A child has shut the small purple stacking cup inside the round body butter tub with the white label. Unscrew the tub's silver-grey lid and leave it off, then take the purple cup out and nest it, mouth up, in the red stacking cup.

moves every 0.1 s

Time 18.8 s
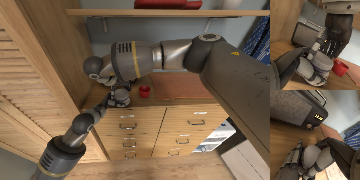C537 R478574343500600500563500578081t513490603i517589604m504590605r489590602l477586587e541517314 L478582341583534545542517411080t513501605i519386589m503411605r489415601l477421590e418609239

Rt500509501i500494501m500492500r500493500l500495503
Ri500491501m500490500r500490500l500495503
Rt499506500i500494500m500494500r500495500l500497501
Rt500507501i500498501m500498501r500496500l500499501
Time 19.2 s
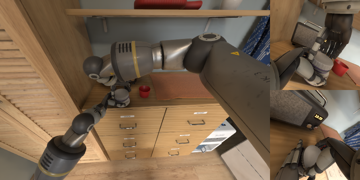C537 R478574343500600500562500578075t513496604i517583605m504584605r489581602l477579590e541517314 L478582341583534545542517411080t513501605i519386589m503411605r489415601l477421590e418608239

Rt500522501i500492502m500495501r500498500
Rt501536498i500483503m500490501
Rt502540496i500479502m500488500r501494501
R500500500500491500500m500487500
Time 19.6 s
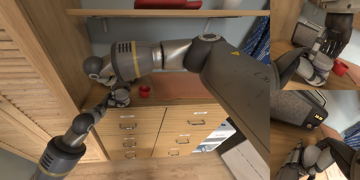C537 R478574343500600500562500578072t513499605i518583606m504584605r489581602l477579590e541517314 L478582341583534545542517411080t513501605i519386589m503411605r489415601l477421590e418609239

R500500500500472500500i499479501
R500500499500458500500
R500500498500453500500r501496500
R500500498500452500500
